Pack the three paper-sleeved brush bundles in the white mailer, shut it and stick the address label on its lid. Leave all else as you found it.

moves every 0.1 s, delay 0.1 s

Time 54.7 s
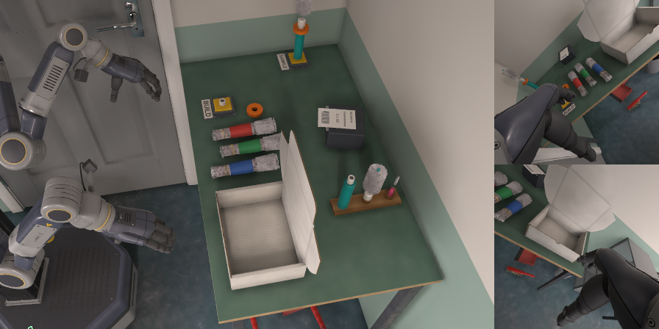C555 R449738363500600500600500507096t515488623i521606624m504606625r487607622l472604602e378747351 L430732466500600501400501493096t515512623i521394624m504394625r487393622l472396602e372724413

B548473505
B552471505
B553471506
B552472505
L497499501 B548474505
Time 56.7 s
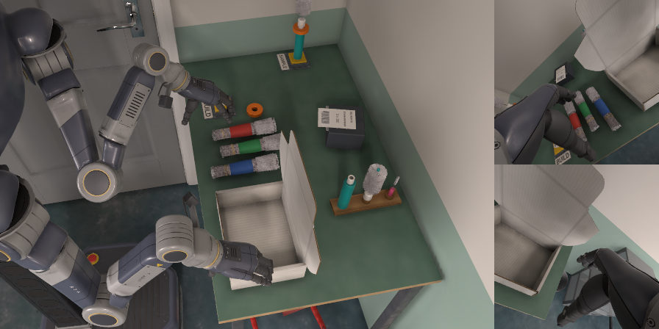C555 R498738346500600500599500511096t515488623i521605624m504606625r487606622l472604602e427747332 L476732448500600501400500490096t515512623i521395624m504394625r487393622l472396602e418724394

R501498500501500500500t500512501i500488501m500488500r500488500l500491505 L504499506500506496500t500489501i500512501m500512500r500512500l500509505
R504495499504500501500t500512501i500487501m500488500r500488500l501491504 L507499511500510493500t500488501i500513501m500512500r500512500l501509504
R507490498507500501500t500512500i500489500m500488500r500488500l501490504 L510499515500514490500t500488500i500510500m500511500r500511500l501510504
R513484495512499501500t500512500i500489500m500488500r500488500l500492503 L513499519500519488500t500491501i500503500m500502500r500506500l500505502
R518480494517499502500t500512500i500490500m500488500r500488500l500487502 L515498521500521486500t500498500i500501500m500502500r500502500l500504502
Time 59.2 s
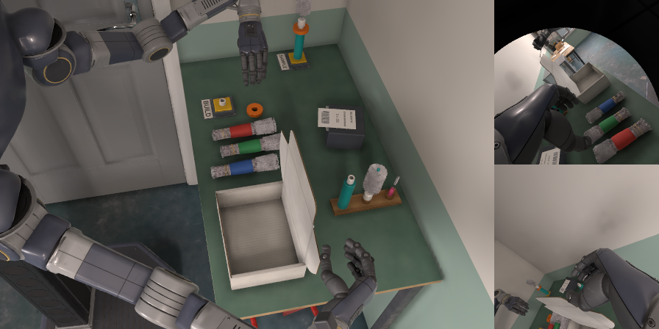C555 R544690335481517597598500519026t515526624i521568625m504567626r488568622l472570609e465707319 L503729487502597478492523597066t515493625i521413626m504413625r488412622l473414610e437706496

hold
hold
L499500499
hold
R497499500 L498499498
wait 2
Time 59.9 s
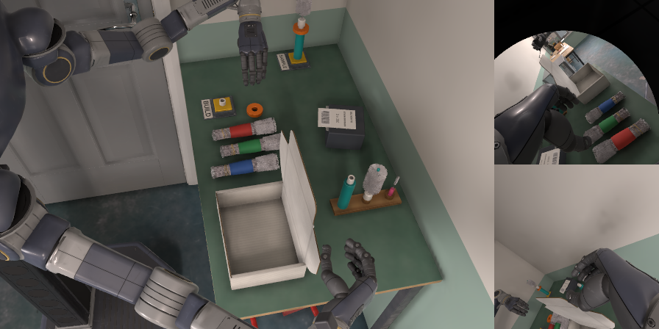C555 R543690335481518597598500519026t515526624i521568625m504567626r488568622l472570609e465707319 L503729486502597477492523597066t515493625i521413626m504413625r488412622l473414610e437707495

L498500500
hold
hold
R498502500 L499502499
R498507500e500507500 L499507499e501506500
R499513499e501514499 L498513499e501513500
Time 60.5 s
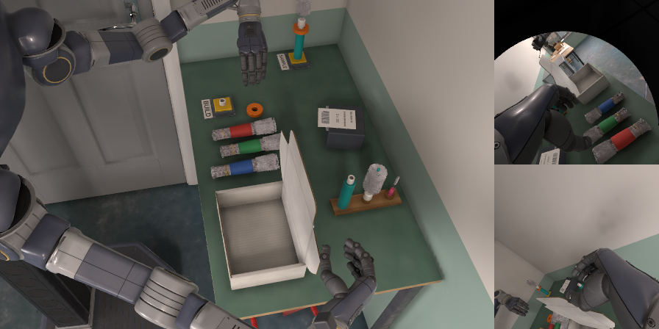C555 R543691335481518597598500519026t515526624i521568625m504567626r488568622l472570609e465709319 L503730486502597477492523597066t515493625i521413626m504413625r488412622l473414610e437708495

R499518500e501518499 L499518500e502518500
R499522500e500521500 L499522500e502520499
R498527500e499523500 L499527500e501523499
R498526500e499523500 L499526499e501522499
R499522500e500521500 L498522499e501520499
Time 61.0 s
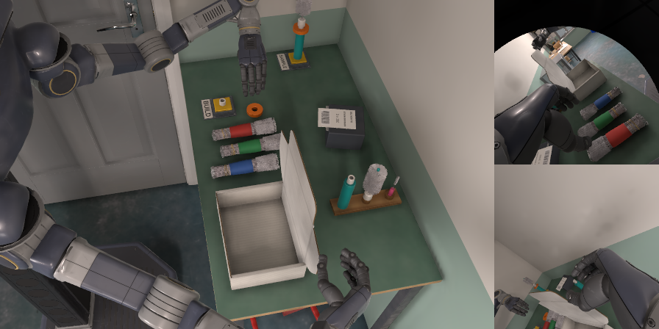C555 R543705335481518597598500519026t515526624i521568625m504567626r488568622l472570609e465721319 L503744486502597477492523597066t515493625i521413626m504413625r488412622l473414610e436720495

R499520500e501519500 L498519500e501519499
R498519500e501519500 L499519500e502519499
R498519500e501520500 L499520499e502519499
R499521500e500520500 L499521499e501520499
R499521500e500520499 L499520500e501519500
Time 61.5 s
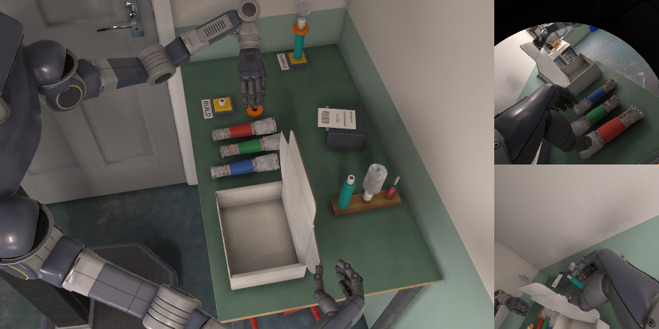C555 R543715335481518597598500519026t515526624i521568625m504567626r488568622l472570609e465733319 L503754486502597477492523597066t515493625i521413626m504413625r488412622l473414610e436732495

R499521500e500521500 L498521500e501520499
R498520500e500520500 L498521500e501520499
R498519500e500519500 L499520499e502519499
R499519500e501519500 L499519499e502518499
R499517500e501518499 L499516500e502518500
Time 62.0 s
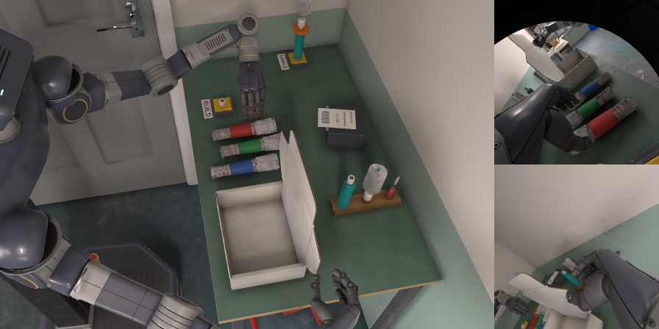C555 R543728335481518597598500519026t515526624i521568625m504567626r488568622l472570609e465745319 L502767486502597477492523597066t515493625i521413626m504413625r488412622l473414610e436744495

R499512500e501515499 L499511500e502514500
L499505500
hold
hold
R498501500
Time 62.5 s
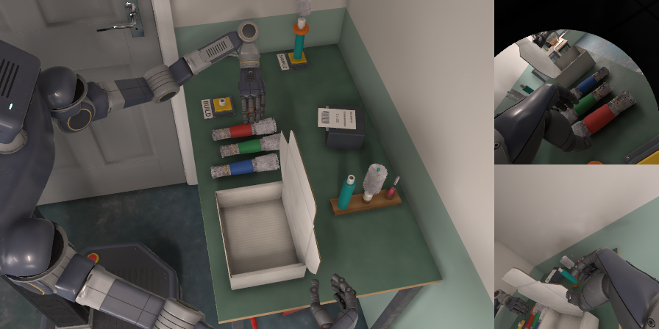C555 R543731335481518597598500519026t515526624i521568625m504567626r488568622l472570609e465748319 L503770486502597477492523597066t515493625i521413626m504413625r488412622l473414610e437748496

hold
Lt500499500m500502500r500502500l499497499
L498503498t500496500i500504500m500505500r500505500l499500499
L498507497m500505500r500505500l499500499
L499513496t500496500i500504500m500505500r500505500
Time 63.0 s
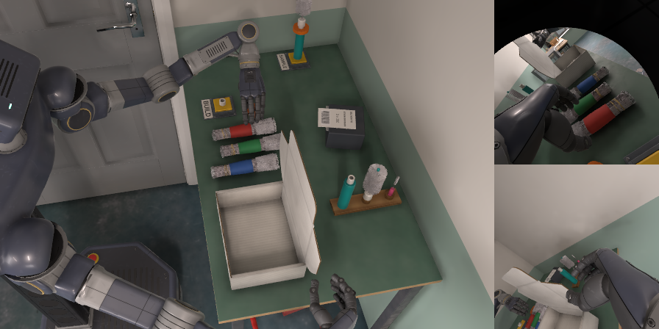C555 R543731335481518597598500519026t515526624i521568625m504567626r488568622l472570609e465749319 L502771486502597477492523597061t515491625i521415626m504416625r488415622l473416611e436749495

L500519495500501500500t500496500i500504500m500505500r500505500
L500522494i500504500m500505500r500505500l499497498
L500522494t500496500i500505500m500505500r500505500l499493498
L500517495t499496500i500505500m500505500r500505500
L499511497t499496500i500505500m500505500r500505500
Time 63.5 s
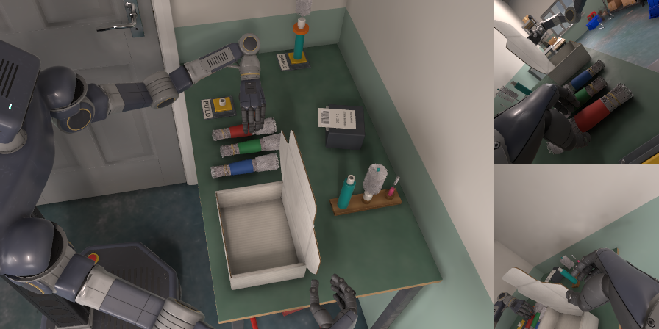C555 R543731335481518597598500519026t515526624i521568625m504567626r488568622l472570609e465749319 L503783483502597477493523597047t515485625i521422626m504425625r488424622l473414610e436754493

L499505498t500496500i500506500m500505500r500505500l500496499
Lt500495500i500506500m500500499r500505500
Lt500495500i500506500m500499500r500505500
Lt500497499i500502499m500502499r500501500
Lt501486497i500507498m500505499r500502499
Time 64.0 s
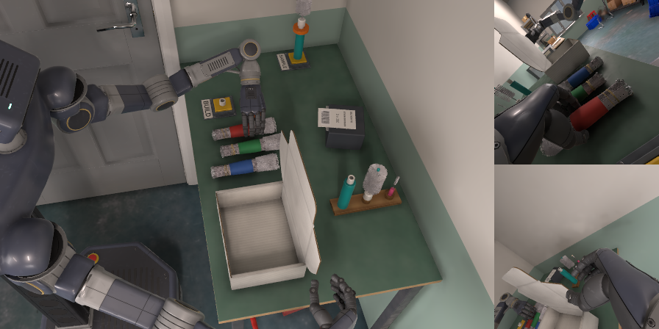C555 R543731335481518597598500519026t515526624i521568625m504567626r488568622l472570609e465749319 L503784482502597477493523597040t515482625i521427626m504427625r488429622l473410609e435754493

Lt502475494i500513497m500508499r500504499
Lt502471492i500515496m500508498l500501500
hold
Lt502472492i499516496m500509498l500501500
Lr500505499l500502501
hold
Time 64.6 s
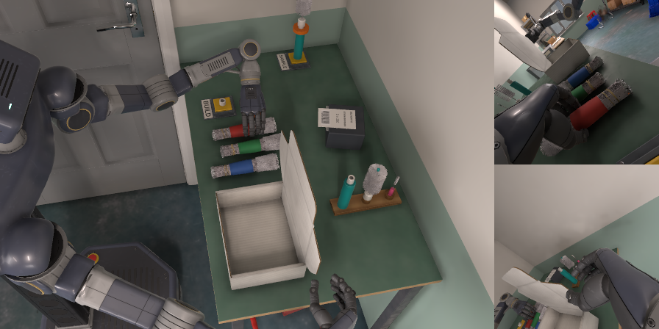C555 R543731335481518597598500519026t515526624i521568625m504567626r488568622l472570609e465749319 L503784482502597477493523597036t516480624i521428625m504429625r487429622l473411609e435754493

hold
Ll500499500
hold
L498499501
hold
hold
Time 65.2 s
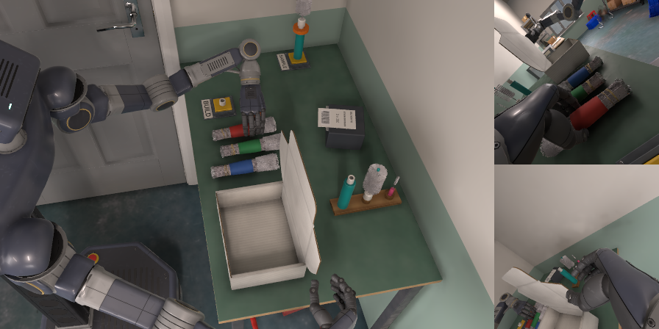C555 R543731335481518597598500519026t515526624i521568625m504567626r488568622l472570609e465749319 L503784483502597477493523597036t516480624i521428625m504429625r487430622l472412610e435754493

Lt500472491r501504499
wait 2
L499496499
L499491498501499501500
L498483493502495502500
L496474487502490503500e492506503
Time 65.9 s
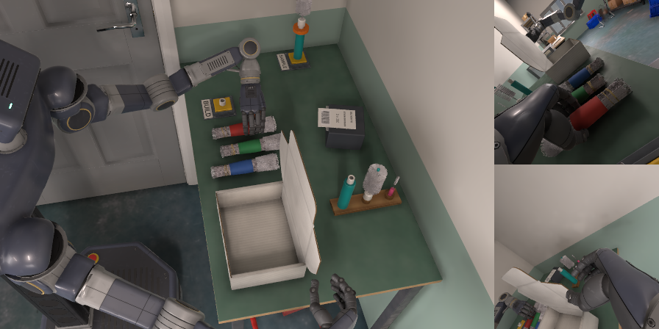C555 R543731335481518597598500519026t515526624i521568625m504567626r488568622l472570609e465749319 L503779481501598479487520597036t515480624i521429625m504429625r488430622l473412610e435755493

L494469476503483504500e486511505
L494468465504478505500e487514501
L495470455505475506500
L496474447506473506500
L496480441506473506500
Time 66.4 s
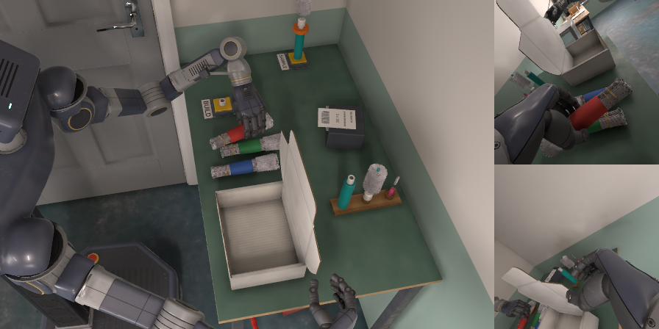C555 R543731335481518597598500519026t515526624i521568625m504567626r488568622l472570609e465749319 L500764458498599489445508583036t515480624i521429625m504429625r488430622l473412610e430762491

L496484439505472506500
L497486438505472506500
L497487437505472506500
L498489437505472506500
L498492437506472506500t499472492m501509497
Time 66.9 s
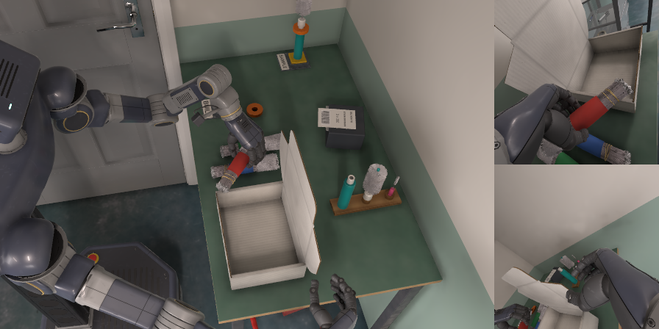C555 R543731335481518597598500519026t515526624i521568625m504567626r488568622l472570609e465749319 L499759428492600496413495550036t515480624i521429625m504429625r488430622l473412610e441761480

L498495437506472506500e536476461
L499499438505472505500e532476455
L499505445504474505500
L498513454503477504500
L496522466502483503500
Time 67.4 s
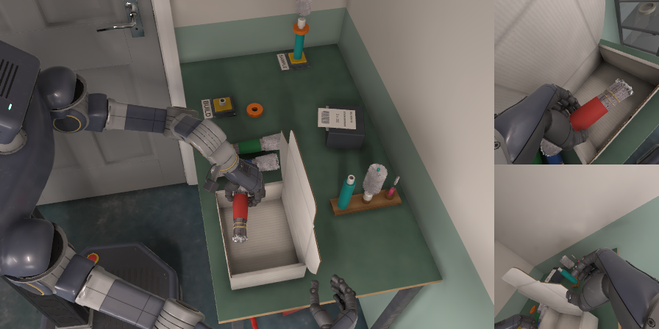C555 R543732335481518597598500519026t515526624i521568625m504567626r488568622l472570609e465749319 L499761396483598499402483502036t514480624i521429625m504429625r488429622l473412610e455751456

L495529478501489502500
L495533489501494501500
L495533496
L495529499e491515505
L496522500e493511506
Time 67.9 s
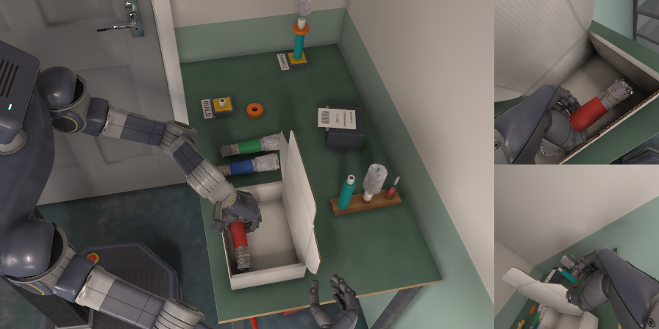C555 R543731335481518597598500519026t515526624i521568625m504567626r488568622l472570609e465749319 L496780389481598499402481491036t514480624i521429625m504429625r488429622l473412610e452759452

L498514501
L499508501
L499503501
hold
Lt502471492i500514497
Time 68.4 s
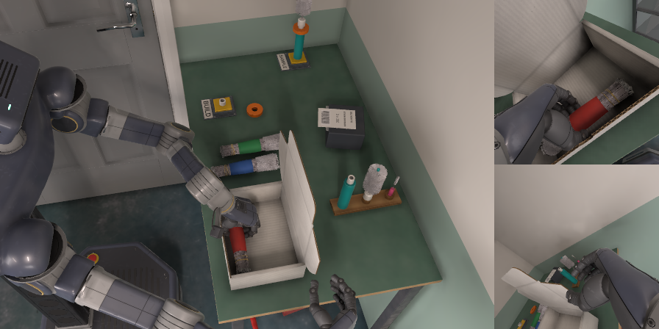C555 R543731335481518597598500519026t515526624i521568625m504567626r488568622l472570609e465749319 L496783389481598499402481491036t514481624i521429625m505430625r488429622l473412610e450761453

hold
Lt501474493i500512497m500508497
L500499501t500488498i500506499m500503499r500502500
L501494501t500501500i499500500m500499500r500499500
L504486502500501500500t500501500i500498500m500498500r500498500l500498499
L506477505499503499500t500502500i500497500m500497500r500497500l500497499
L506473512499507498500t500504500i500495500m500494500r500494500l500494498
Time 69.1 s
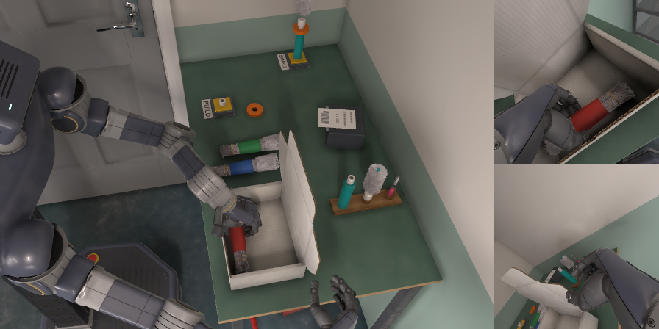C555 R543731335481518597598500519026t515526624i521568625m504567626r488568622l472570609e465749319 L498779390481598499402481493039t514482624i521428625m504428625r488428622l473413610e452758453

L505470520498511497500t500511500i500487500m500487500r500487500l499488495
L503472529497517496500t500511500i500487500m500487500r500487500l500491496
L501475538496523494500t501507500l499493497e490501540
L498480545495526493500l499496498e482507545
L496485549494527493500l499499500e475512543
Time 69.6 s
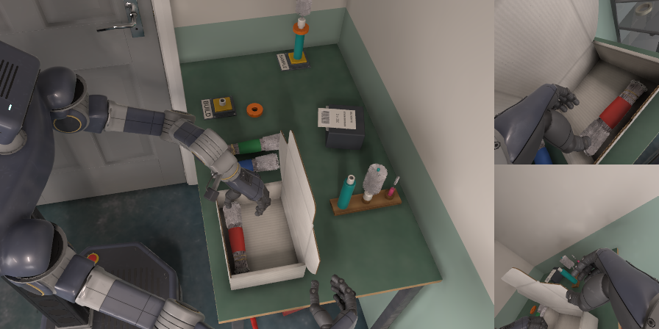C555 R543731335481518597598500519026t515526624i521568625m504567626r488568622l472570609e465749319 L500764405489599498403490524065t515493624i521413625m504413625r488413622l472403606e448758470

L496491551495527493500r500499500l500503501
L496497553495527493500l500504502
L498502554495527493500l500505502
L501506554495528494500l500505502
L505510554495528494500l501504502
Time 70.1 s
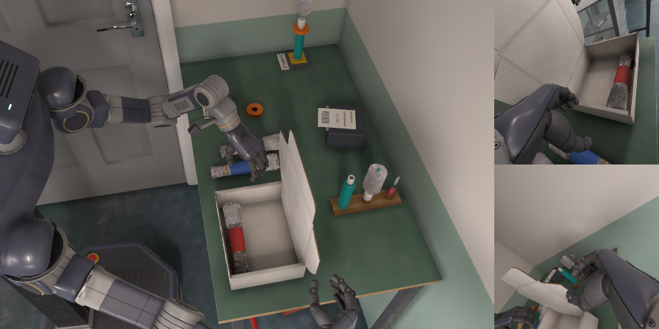C555 R543731335481518597598500519026t515526624i521568625m504567626r488568622l472570609e465749319 L500763436500600490431507572066t515494624i521413625m504413625r488412622l472408608e433765486

L509511553495528494500
L512511551496528494500
L514511549496527495500
L513509542496524495500
L511507534497521496500
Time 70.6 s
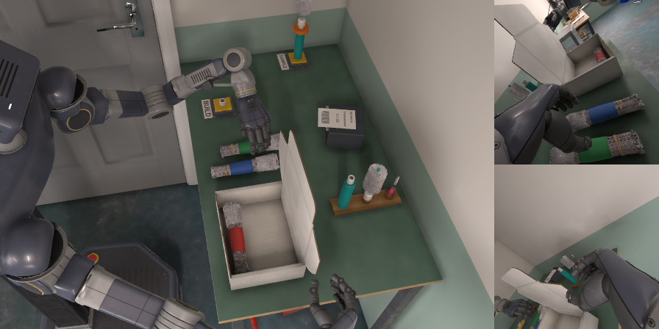C555 R543731335481518597598500519026t515526624i521568625m504567626r488568622l472570609e465749319 L506768461502598481471519594066t515494624i521413625m504413625r488412622l473412609e435757491

L508505524498516497500
L505503514499510498500
L502501507500505499500
hold
hold
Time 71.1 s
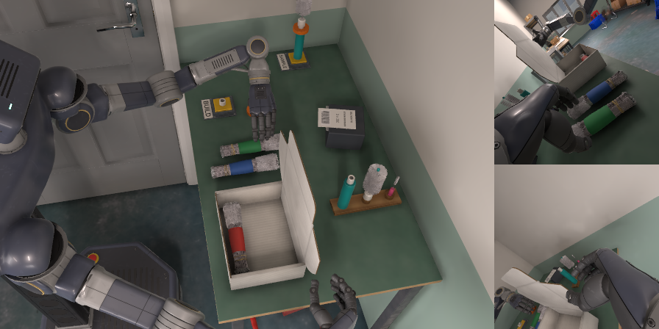C555 R543731335481518597598500519026t515526624i521568625m504567626r488568622l472570609e465749319 L510770470501597478492522597066t515494624i521413625m504413625r488412622l473412609e440748492

L499505499t500499500i500502500m500502500r500501500l499499500
L499510498t500495500i500505500m500505500r500505500l499502500
L499515496500501500500i500505500
L500519495t500495500i500505500m500505500r500505500l500503500e499504498
L500521495500501499500t500496500i500505500m500505500r500505500l500503499
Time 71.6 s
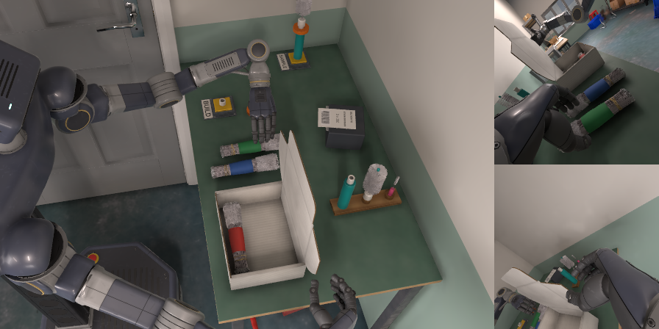C555 R543731335481518597598500519026t515526624i521568625m504567626r488568622l472570609e465749319 L510776469501598478493522597057t515490624i521418625m504417625r488417622l472414610e440751491

L499520496t500496500i500505500m500505500r500505500l500503500
L500515496500501500500t500496500i500505500m500505500r500505500l500504500
L499508497t500496500i500505500m500505500r500505500l500505500
L499503499t500496500i500501500m500505500r500505500
Lt500496500i500499500m500505500r500506500l500504500
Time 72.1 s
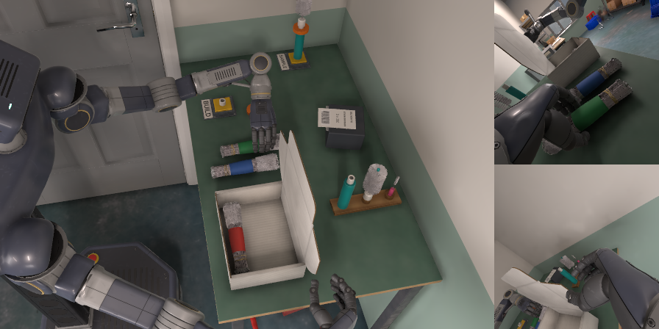C555 R543731335481518597598500519026t515526624i521568625m504567626r488568622l472570609e465749319 L510784467501597478495522597044t515484624i521424625m504425625r488424622l472421609e439753489

Lt500496500m499500500r500506500l500505500
Lt499496500r500506500
Lt500494499i500504499m500502499r500502499l500505500
Lt501484497i500510499m500505499r500504499
Lt502474493i500514498m501508498r500505498
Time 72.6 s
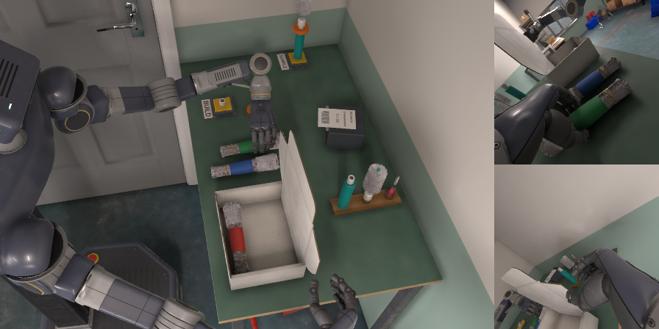C555 R543731335481518597598500519026t515526624i521568625m504567626r488568622l472570609e465749319 L510784467501598478495522597038t516480624i521426625m504427625r487429622l472428609e439753489

Lt502473492i499513497m500508498
Lt501472492i499515497m500509498l500502500
hold
Lm501509498
hold
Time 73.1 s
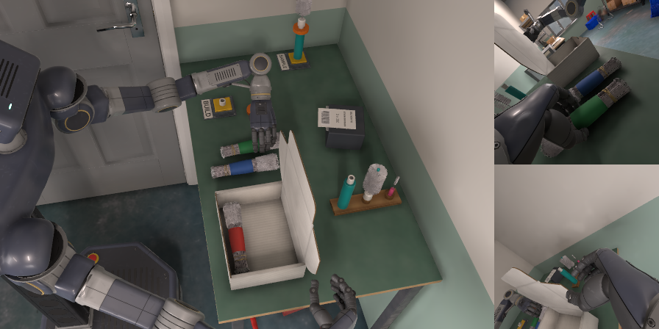C555 R543731335481518597598500519026t515526624i521568625m504567626r488568622l472570609e465749319 L510784467501598478494522597036t516479624i520427625m504428625r487429621l472431609e439753489

L499498500
L498495500500499500500
L497490498500497500500
L495482493500493501500
L492476487501488502500
L488470479502482502500
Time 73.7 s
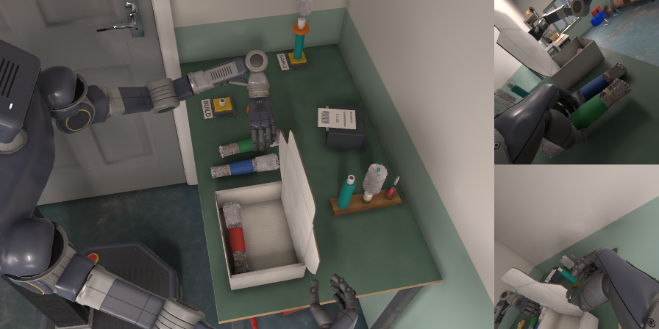C555 R543731335481518597598500519026t515526624i521568625m504567626r488568622l472570609e465749319 L508776463502598479480521596036t516479624i520427625m504429625r487430621l472431609e436757491

L486468471502477503500
L486469462502473504500
L486473456502472504500e492513495
L488477452503472504500e499507494
L492480450503472504500t500471492r501503500
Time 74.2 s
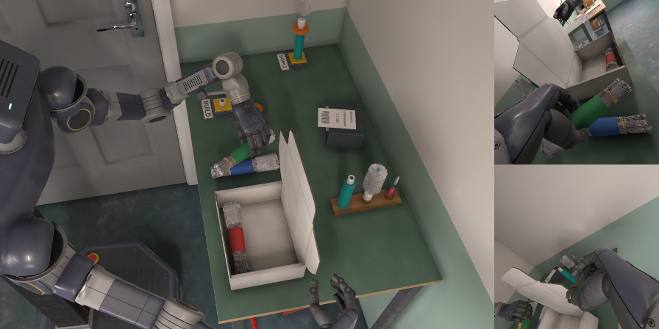C555 R543731335481518597598500519026t515526624i521568625m504567626r488568622l472570609e465749319 L502763444504599486439514578036t516479624i520427625m504429625r487430621l472431609e430765489

L497484448503472504500
L501487448503472504500
L504491448504472504500t500472491r500505499
L507494448504471504500
L509498448504471504500
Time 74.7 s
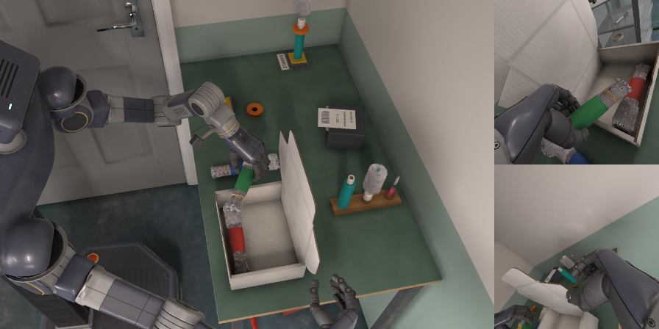C555 R543731335481518597598500519026t515526624i521568625m504567626r488568622l472570609e465749319 L504757412502600495405503531036t516479624i521427625m504428625r487429622l472431609e445758476

L509502451504472504500
L508509457503475503500e523483458
L506516465502479503500e514490464
L504524477501485502500e504501475
L502530486500491501500e497510486
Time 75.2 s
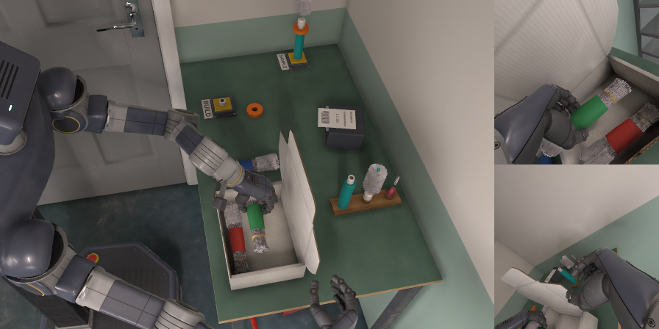C555 R543731335481518597598500519026t515526624i521568625m504567626r488568622l472570609e465749319 L508765394497600500400497495036t516479624i521427625m504428625r487429622l472431609e455752455

L500534494500496500500e493515496
L499533498
L499527500
L498519501
L498512501
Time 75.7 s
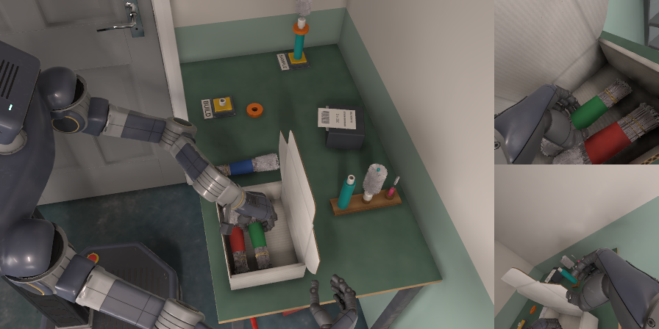C555 R543731335481518597598500519026t515526624i521568625m504567626r488568622l472570609e465749319 L508781392496600500400496492036t515479624i521427625m504428625r487429622l472431609e451760455

L498507501
hold
hold
hold
L499498501t500486497i500507499m500505499r501503499
L499492501t500499500i500500501m500501500r500500501
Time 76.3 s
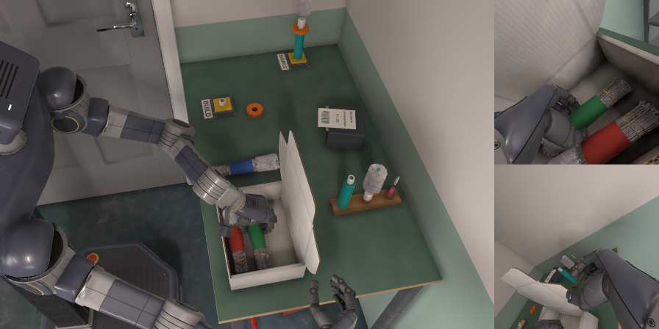C555 R543731335481518597598500519026t515526624i521568625m504567626r488568622l472570609e465749319 L508782392497600500400497492037t515479624i521427625m504428625r487429622l472431609e451761455

L499483502500501500500t500501500i500498500m500498500r500498500l500498500
L498475503500503500500t500502500i500497500m500497500r500497500l500497500
L497472509500508500500t500506500i500494500m500494500r500493499l500491500
L496472515499514499500t500513500i500487500m500487500r500488500l500483500e502490518
L494475522499519499500t500512500m500488500r500488499l500484499e497494528
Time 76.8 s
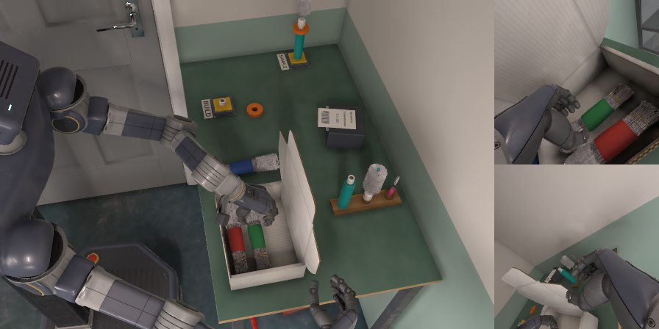C555 R543731335481518597598500519026t515526624i521568625m504567626r488568622l472570609e465749319 L507770395497600500400497504051t515486624i521419626m504421626r487421622l472420610e453756459

L492478528499523499500r500491499
L491482532498526499500
L491485535498527498500
L492490537499527498500
L493493538499527499500
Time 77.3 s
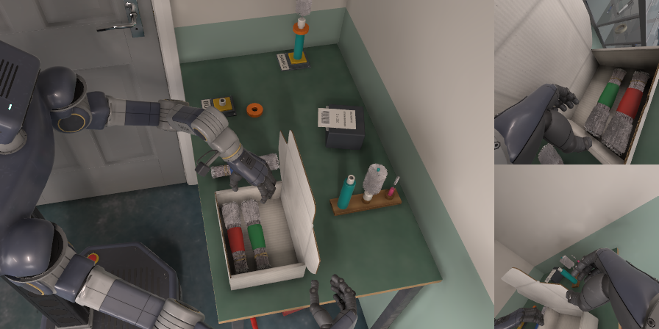C555 R543731335481518597598500519026t515526624i521568625m504567626r488568622l472570609e465749319 L503761415500600498416501554067t515494624i521412626m504413626r487412621l472411609e445758477

L494497538498527499500
L496501539498527498500
L498504538499528498500e487500518
L499507537499528498500e491497515
L500511536499527498500e494496511
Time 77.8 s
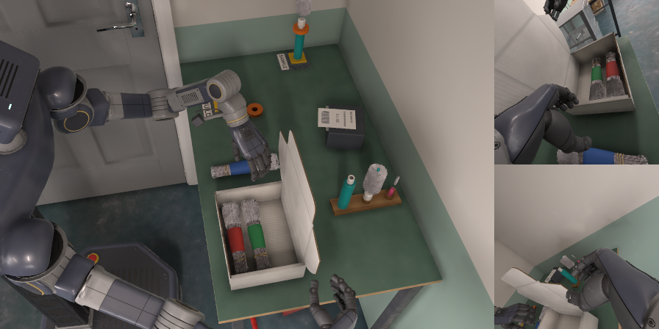C555 R543731335481518597598500519026t515526624i521568625m504567626r488568622l472570609e465749319 L502763435501600495453505588067t515494624i521412626m504413626r487412621l472411609e437759487

L501513534499527499500
L502513529499524499500
L502512522499520499500
L501509515500515499500
L500506509500510499500
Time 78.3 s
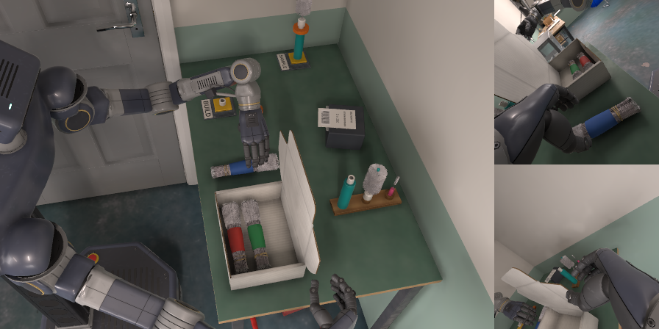C555 R543731335481518597598500519026t515526624i521568625m504567626r488568622l472570609e465749319 L503770448500600493489507599067t515494624i521412626m504413626r487412621l472411609e437756489

hold
L500500501500501500500
hold
hold
L499504500t500495500i500503500m500504500r500505500l500507501
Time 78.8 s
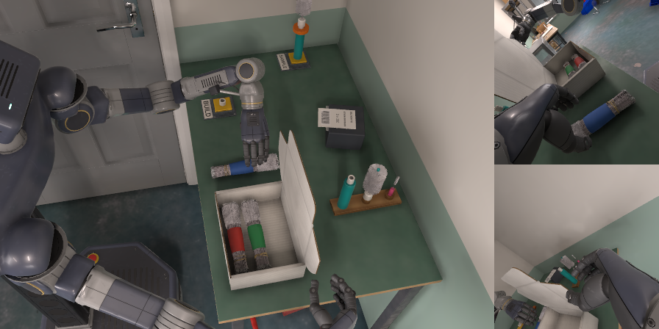C555 R543731335481518597598500519026t515526624i521568625m504567626r488568622l472570609e465749319 L504770448500600493491507599066t515494624i521412626m504413626r487412621l472411609e438755489

L499509500i500504500m500505500r500506500
L499516499t500495500m500505500l500506500
L499520498t500495500i500504500m500505500r500505500l500504500
L499522498500501500500i500504500m500506500r500505500l500504500
L500520499t499496500i500504500m500506500r500505500l500505500
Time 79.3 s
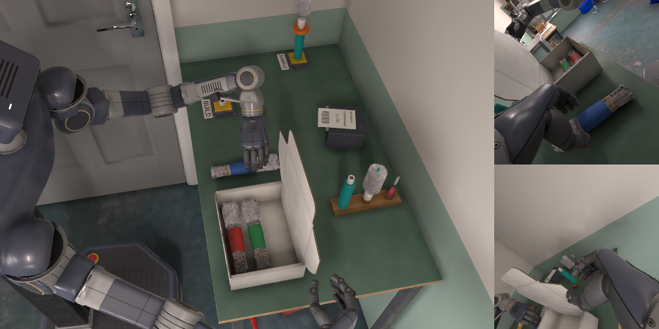C555 R543731335481518597598500519026t515526624i521568625m504567626r488568622l472570609e465749319 L504780447500600493492507599051t516486624i521419626m504422626r487421621l472421609e436760488

L500515499t499496500i500505500m500506500r500505500l500505500
L499509499t500496500i500505500m500506500r500505500l500505500
Lt500496500i500505500m500501500r500505500l500505500
Lt500496500i500506500r500505500l501505500
Lt500496500i500506500m500498499r500504500l501505500
